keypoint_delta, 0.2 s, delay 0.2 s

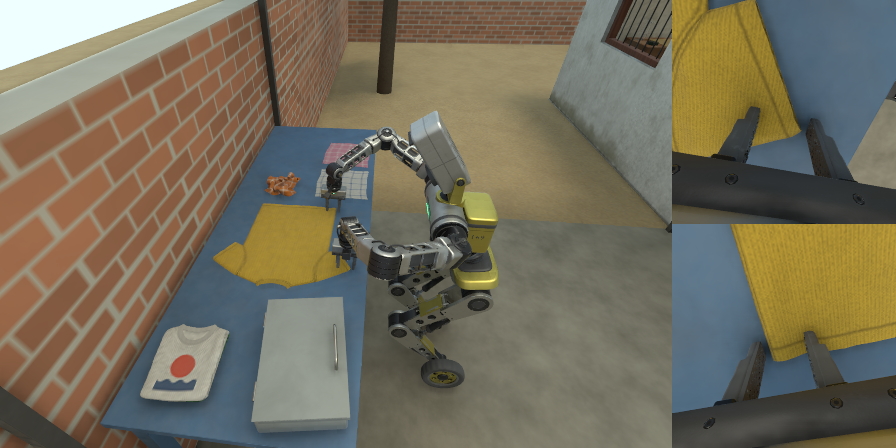R -28 1000 1291, -5 100 1, -99 -5 11, 42. L 25 999 927, -5 100 1, 99 5 -12, 49. Base. Camera 1013, -1 65 76, 100 1 0

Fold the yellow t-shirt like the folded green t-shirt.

R500503500495500500505501500 L499503500495500501506501500
